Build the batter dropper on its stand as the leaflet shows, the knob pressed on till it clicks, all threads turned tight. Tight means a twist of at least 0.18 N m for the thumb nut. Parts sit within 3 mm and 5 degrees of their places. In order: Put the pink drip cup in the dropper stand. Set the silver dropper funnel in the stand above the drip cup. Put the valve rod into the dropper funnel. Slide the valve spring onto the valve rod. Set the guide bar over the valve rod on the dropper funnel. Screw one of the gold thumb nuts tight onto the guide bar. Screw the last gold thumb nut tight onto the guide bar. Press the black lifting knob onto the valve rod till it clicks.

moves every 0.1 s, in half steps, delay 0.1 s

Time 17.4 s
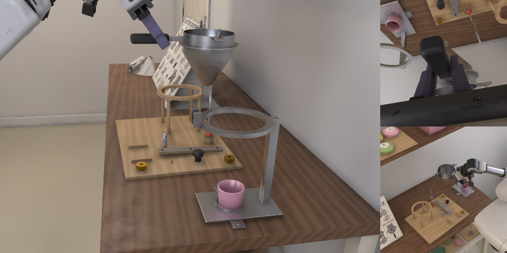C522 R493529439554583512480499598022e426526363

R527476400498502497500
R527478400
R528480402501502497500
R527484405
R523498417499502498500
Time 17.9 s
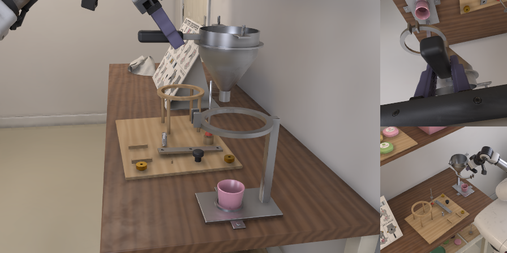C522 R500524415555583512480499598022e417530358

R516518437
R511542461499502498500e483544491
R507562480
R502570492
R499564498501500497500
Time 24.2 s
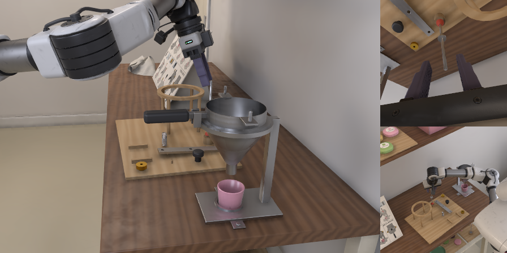C522 R517559479534594494516500599040e464523401

hold
R502502499
R502506499
R503510501
R506518499
R508526498
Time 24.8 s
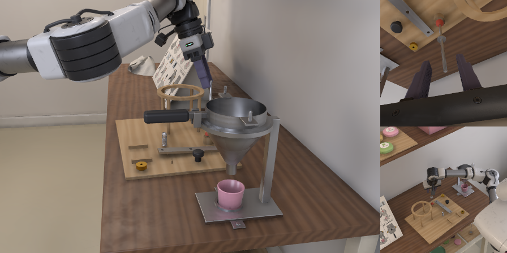C522 R517561479534594494516500599040e464524401

R511532498
R511532498
R509528499
R506520499
R504512500
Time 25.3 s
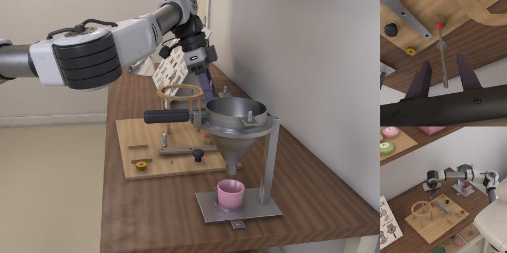C522 R520569478534594494516500599040e464528400

R504506500
hold
R500500500
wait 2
R500500500501500502460
hold
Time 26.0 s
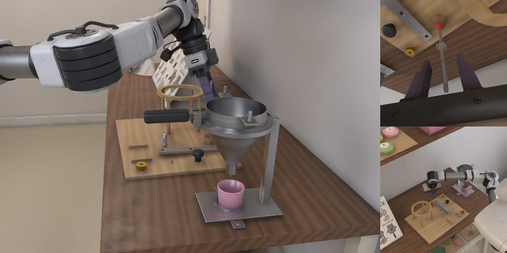C522 R520570478534594494516500599040e464528400

R500500500500500500500
hold
hold
hold
hold
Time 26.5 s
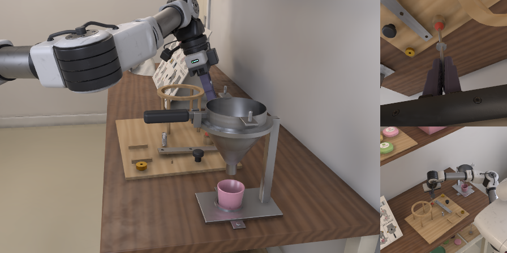C522 R520570478534594494516500599005e464528400

R500492500e501504502
R499484498
R499470494
R496454486
R492440470
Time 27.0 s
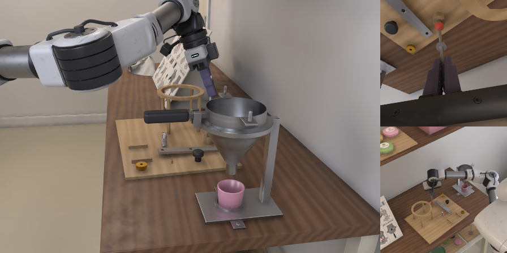C522 R520564477534594495516500599005e463526399

R489432455
R486430438e464454459
R483430429e451444450
R480428423
R480428423
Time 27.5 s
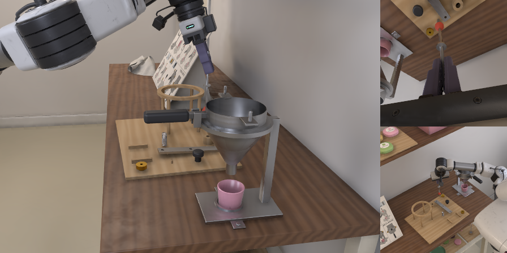C522 R516546462534594495516500599005e456516391

R483428424
R484428423
R489428423497500499500
R497430425
R509438422
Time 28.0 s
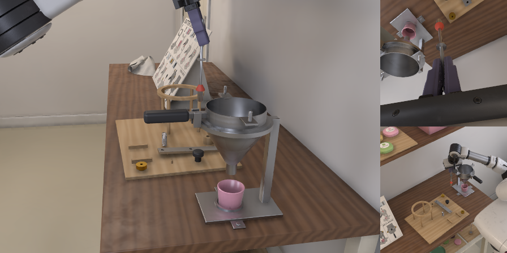C522 R512525439534594494516500599005e441508379

R524448418
R538460415
R547472414
R549488417
R544502425
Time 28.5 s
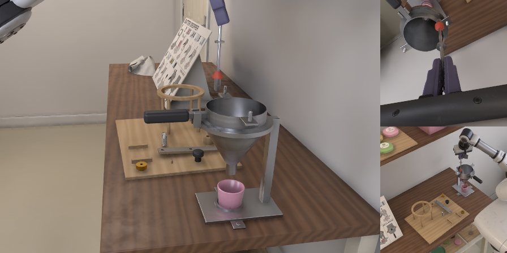C522 R522515416533594495516500599005e438506377

R533524443
R522548463
R512574481
R504588495e495556475
R500584500
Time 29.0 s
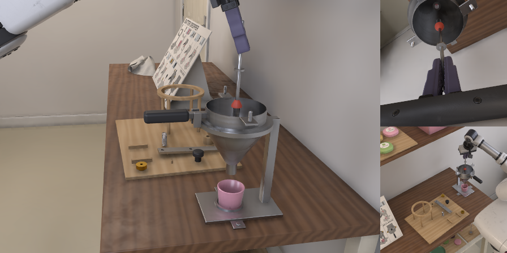C522 R527528407534594494516500599005e437512373

R500570500
R500550500
R500532500
R498514501
hold
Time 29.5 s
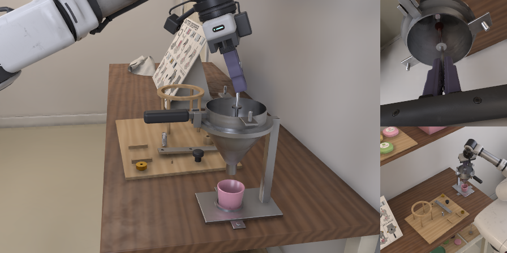C522 R527543407534594494516500599005e435522369

hold
hold
R500502500
R500506500
R499512498
R499514498
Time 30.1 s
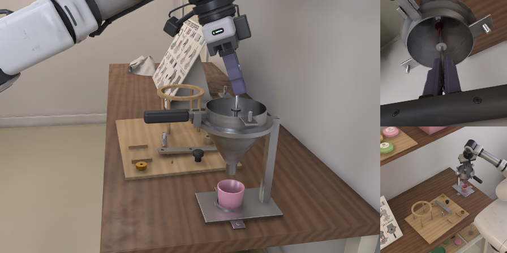C522 R527544407534594494516500599005e435523369

R497516499
R498520501
R500522500
R502522499
R500520500
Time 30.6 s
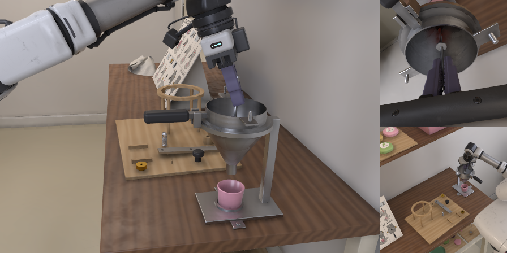C522 R527549407534594494516500599005e434525368

R500518500
R500512500
R500506500
hold
hold
R500502500500500500531
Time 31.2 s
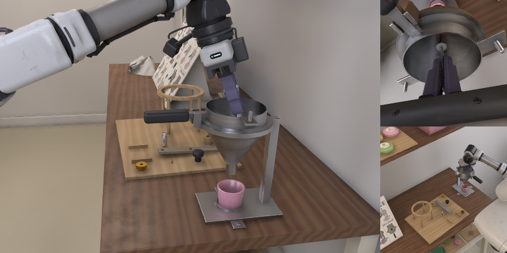C522 R527552407534594494516500599005e434528367

hold
hold
hold
hold
hold
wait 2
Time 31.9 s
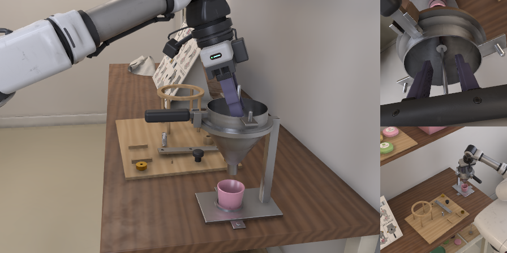C522 R527553407534594494516500599036e434528367

R498494501
R496486500
R488478503
R477470509500498500500
R463470520501496502500
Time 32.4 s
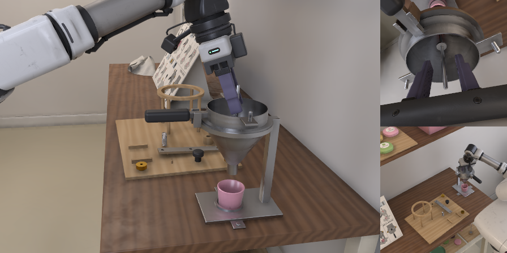C522 R525550407534594494516500599036e433526367

R449476532499492503500
R442492546500488504500e489502493
R440512559500488504500e493516492
R445532568500488504500e500520496
R454546574500488504500e508516502
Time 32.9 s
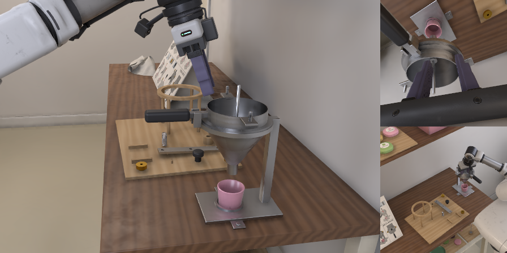C522 R511547419532595497507500600036e430526365

R460554577502490503500e516520507
R465558579502490503500e523522512
R467558578499490503500e527520514
R465558579499490503500e533520520
R465558579502490503500
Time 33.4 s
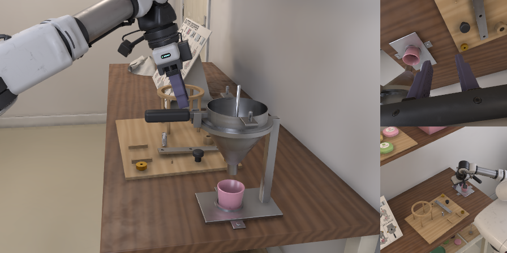C522 R500562441530595500497501600036e437532369

R467558578502492503500
R467558578499490503500
R465556579499488503500
R467552573502488503500
R471544564502490503500
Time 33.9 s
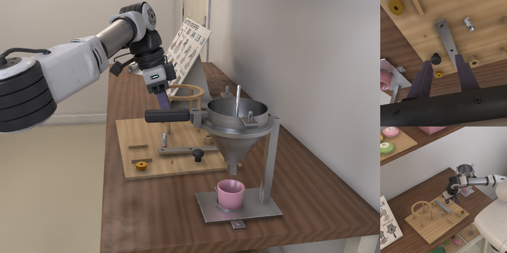C522 R492576460527596503489501599036e445535375

R478534548499492503500e532520530
R486522532498494501500e521518520
R491512517501496502500e510510508
R497504507e503502501
hold
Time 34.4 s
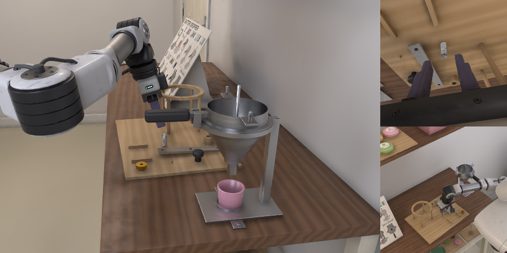C522 R487585472525597504482500598036e452540382

hold
hold
R502506499
R503512501
R505520501
R508526502
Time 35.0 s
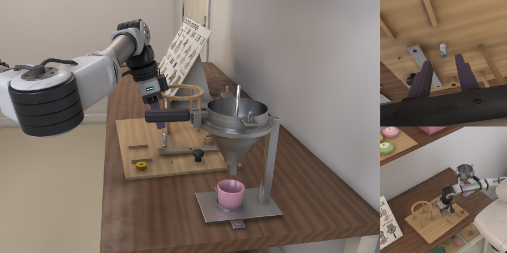C522 R487586472525597505482500598036e452540382

R510532501
R510534501
R508528502
R505520501
R503512501
